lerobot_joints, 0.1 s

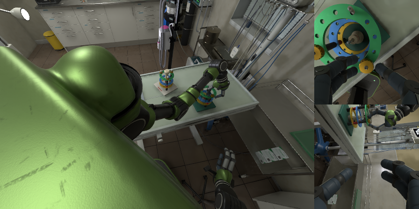R joints -25 -35 144 0 -68 1, 408 -72 197, 90 40 -17, 16 7 99, 49, tips 0 -34 145, 12 33 146, -12 33 146. L joints 4 39 74 37 -99 114, 701 206 170, 1 4 -100, 31 -95 -3, 30, tips 0 24 146, 12 -23 147, -12 -23 147. Torso joints 655. Base. Head 52 57. Camera 77 56 812, 34 43 -84, 79 -62 0
{"right_j1.pos": -24.7, "right_j2.pos": -35.5, "right_j3.pos": 143.8, "right_j4.pos": -0.2, "right_j5.pos": -68.0, "right_j6.pos": 0.7, "right_grip.pos": 39, "right_thumb_x.pos": 0.0, "right_thumb_y.pos": -33.6, "right_thumb_z.pos": 145.2, "right_index_x.pos": 11.5, "right_index_y.pos": 32.8, "right_index_z.pos": 146.4, "right_middle_x.pos": -11.5, "right_middle_y.pos": 32.8, "right_middle_z.pos": 146.4, "left_j1.pos": 4.2, "left_j2.pos": 39.5, "left_j3.pos": 73.9, "left_j4.pos": 37.1, "left_j5.pos": -99.2, "left_j6.pos": 114.5, "left_grip.pos": 24, "left_thumb_x.pos": 0.0, "left_thumb_y.pos": 23.9, "left_thumb_z.pos": 145.6, "left_index_x.pos": 11.5, "left_index_y.pos": -23.1, "left_index_z.pos": 147.1, "left_middle_x.pos": -11.5, "left_middle_y.pos": -22.7, "left_middle_z.pos": 146.9, "t1.pos": 655.1, "forward.pos": 0.0, "left.pos": 0.0, "turn_left.pos": 0.0, "pan.pos": 51.9, "tilt.pos": 56.6}

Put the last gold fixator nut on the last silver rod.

{"right_j1.pos": -24.8, "right_j2.pos": -35.5, "right_j3.pos": 143.8, "right_j4.pos": -0.2, "right_j5.pos": -67.9, "right_j6.pos": 0.7, "right_grip.pos": 39, "right_thumb_x.pos": 0.0, "right_thumb_y.pos": -33.8, "right_thumb_z.pos": 145.2, "right_index_x.pos": 11.5, "right_index_y.pos": 33.1, "right_index_z.pos": 146.4, "right_middle_x.pos": -11.5, "right_middle_y.pos": 33.1, "right_middle_z.pos": 146.4, "left_j1.pos": 4.2, "left_j2.pos": 39.9, "left_j3.pos": 74.8, "left_j4.pos": 37.2, "left_j5.pos": -100.2, "left_j6.pos": 115.3, "left_grip.pos": 24, "left_thumb_x.pos": 0.0, "left_thumb_y.pos": 24.0, "left_thumb_z.pos": 145.6, "left_index_x.pos": 11.5, "left_index_y.pos": -22.9, "left_index_z.pos": 147.0, "left_middle_x.pos": -11.5, "left_middle_y.pos": -22.5, "left_middle_z.pos": 146.8, "t1.pos": 655.1, "forward.pos": 0.0, "left.pos": -0.1, "turn_left.pos": 0.0, "pan.pos": 51.9, "tilt.pos": 56.6}
